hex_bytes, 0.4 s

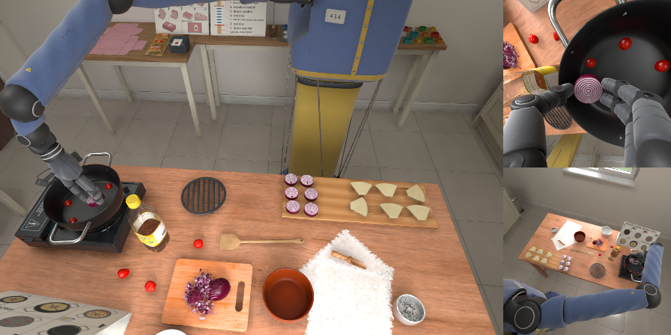R -535 776 534, 24 96 -14, -82 28 51, 46, tips 0 -34 176, 15 34 178, -15 35 178. Base. Camera 970, -2 77 64, 100 3 0

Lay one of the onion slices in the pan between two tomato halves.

8098A4A14800800800CB0800800800800800800800800800800800800
